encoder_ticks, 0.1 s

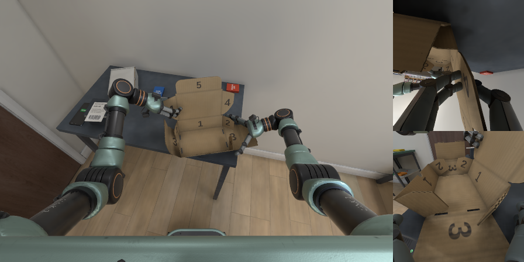R joints 34 13 42 75 -97 -18, 551 -148 803, -6 92 -39, 100 7 0, 126, tips 0 -101 126, 12 101 129, -12 101 129. L joints 32 3 73 56 -91 -159, 614 77 898, 14 -80 -58, 97 22 -6, 0, tips 0 15 143, 12 -1 144, -12 2 143. Torso joints 694. Base. Head 0 55. Camera 126 -1 1444, 57 0 -82, 0 -100 0
2431,2191,2524,2902,947,1844,126,0,-101,126,12,101,129,-12,101,129,2409,2087,2873,2690,1013,242,0,0,15,143,12,-1,144,-12,2,143,694,0,0,2048,2047,2674

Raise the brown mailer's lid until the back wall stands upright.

2422,2167,2547,2887,951,1858,126,0,-101,126,12,101,130,-12,102,130,2409,2087,2874,2689,1014,241,0,0,-7,131,12,19,133,-12,15,136,694,0,0,2048,2048,2674
